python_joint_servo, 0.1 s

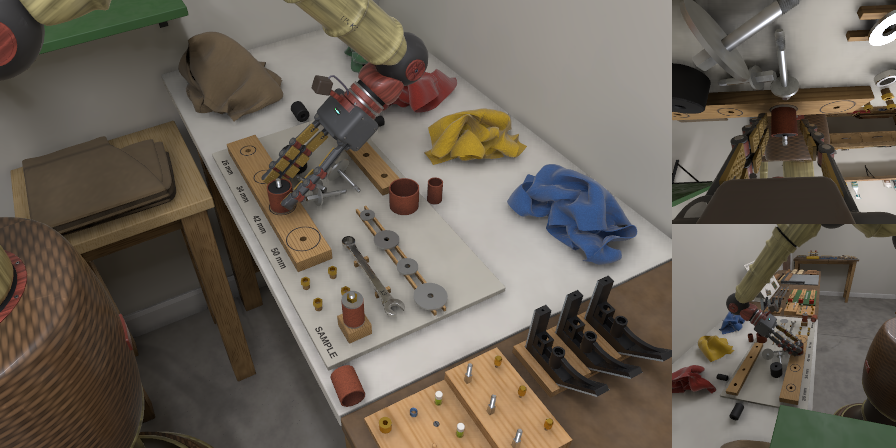R joints -5 54 10 74 4 95 3, 521 58 71, -80 0 -60, 0 -100 1, 52. Torso joints 244. Base. Camera 310 -681 705, 27 67 -69, 90 -43 -7
arm.servo_j([-0.082, 0.942, 0.166, 1.294, 0.062, 1.662, 0.058])
arm.gripper.move(0.052)
torso.move(0.244)
base.move(0.000, 0.000, 0.000)

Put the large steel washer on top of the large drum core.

arm.servo_j([-0.082, 0.945, 0.162, 1.287, 0.062, 1.671, 0.059])
